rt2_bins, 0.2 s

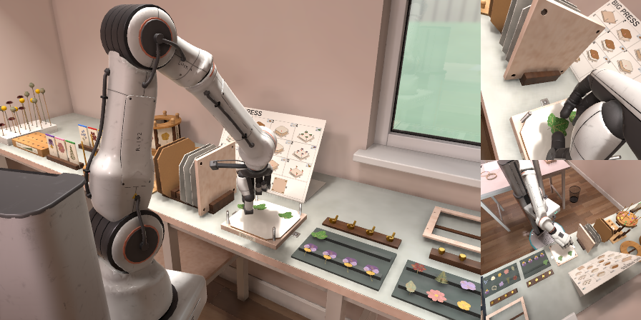R 520 -116 71, 2 1 -100, 95 32 2, 14, tips 24 41 155, 25 90 156, 9 62 99, -14 58 89, -30 57 80. Base. Camera -460 -382 664, 88 25 -39, 27 -96 -2

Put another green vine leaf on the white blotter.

0 128 131 127 126 127 134 230 128 128 128 128 128 128 128 128 128 128 128 128 128 128 128 128 128 128
